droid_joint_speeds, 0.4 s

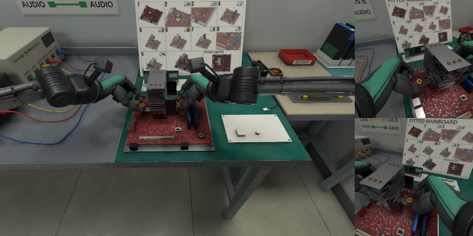R joints 114 44 -114 109 44 -31 107, 591 -21 61, 9 57 -82, 99 -1 10, 11, tips 7 28 123, 15 64 126, 6 43 73, -10 41 65, -21 39 59. L joints 97 60 -94 110 61 -33 75, 592 101 57, 6 -57 -82, -100 1 -8, 18, tips 19 -21 126, 15 -65 125, 6 -43 74, -10 -40 66, -21 -39 59. Torso joints 162. Base. Camera 189 -5 403, 70 -2 -72, -2 -100 0

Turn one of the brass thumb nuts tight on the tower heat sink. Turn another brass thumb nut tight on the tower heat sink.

[0.08, 0.26, -0.09, 0.23, -0.06, 0.04, -0.01, 0.89, 0.002, 0.000, 0.001, 0.000, 0.000, 0.000, 0.000, 0.000, 0.000, 0.000, 0.000, 0.000, 0.000, 0.000, 0.000, -0.04, -0.08, 0.05, 0.20, -0.36, -0.17, 0.40, 0.90, 0.001, 0.000, 0.001, 0.000, 0.000, 0.000, 0.000, 0.000, 0.000, 0.000, 0.000, 0.000, 0.000, 0.000, 0.000, -0.003, 0.002, 0.003, 0.010]
